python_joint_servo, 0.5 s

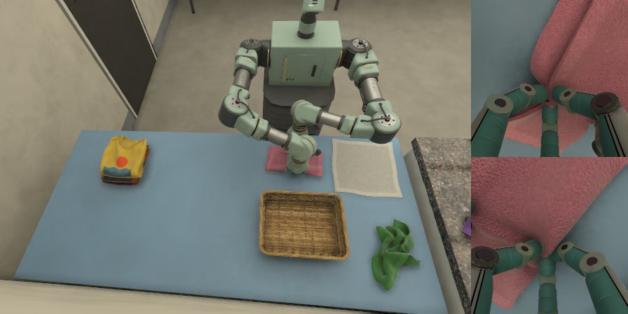R joints 99 11 -111 92 -100 85 -126, 464 -6 827, -11 0 -99, 99 -3 -11, 1, tips 0 -17 145, 5 0 145, -5 0 145. L joints 89 12 -96 125 -138 108 137, 364 -4 834, 16 -1 -99, 52 85 8, 5, tips 0 11 146, 8 -5 146, -10 -5 146. Torso joints 281. Base. Camera 974 -146 1835, -49 -11 -87, -10 99 -7
right.servo_j([1.731, 0.186, -1.941, 1.610, -1.744, 1.489, -2.205])
right.gripper.move(0.001)
right.move_thumb(0.000, -0.017, 0.145)
right.move_index(0.005, 0.000, 0.145)
right.move_middle(-0.005, 0.000, 0.145)
left.servo_j([1.546, 0.211, -1.679, 2.183, -2.409, 1.881, 2.398])
left.gripper.move(0.005)
left.move_thumb(0.000, 0.011, 0.146)
left.move_index(0.008, -0.005, 0.146)
left.move_middle(-0.010, -0.005, 0.146)
torso.move(0.281)
base.move(0.000, 0.000, 0.000)

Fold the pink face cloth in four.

right.servo_j([1.879, 0.213, -1.879, 1.617, -1.650, 1.609, -2.219])
right.gripper.move(0.038)
right.move_thumb(0.000, 0.010, 0.128)
right.move_index(-0.031, -0.018, 0.110)
right.move_middle(0.031, -0.018, 0.110)
left.servo_j([1.694, 0.232, -1.540, 2.192, -2.227, 1.941, 2.272])
left.gripper.move(0.038)
left.move_thumb(0.000, -0.019, 0.124)
left.move_index(-0.027, 0.015, 0.110)
left.move_middle(0.026, 0.015, 0.111)
